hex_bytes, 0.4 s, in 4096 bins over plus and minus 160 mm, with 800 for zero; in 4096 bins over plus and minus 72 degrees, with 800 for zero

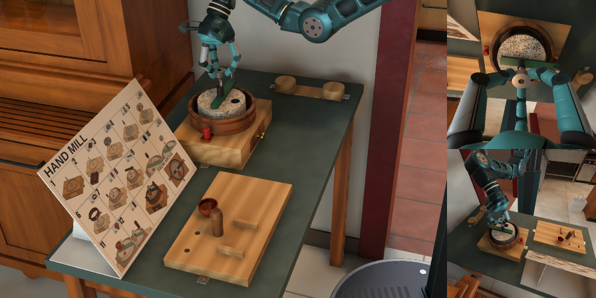R -58 762 1472, 0 100 0, 69 0 72, 27, tips 0 -22 152, 18 11 152, -20 12 152. Base. Camera 1785, -3 57 82, 100 6 0

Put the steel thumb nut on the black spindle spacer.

8108028A5800800800EA4800800800800800800800800800800800800
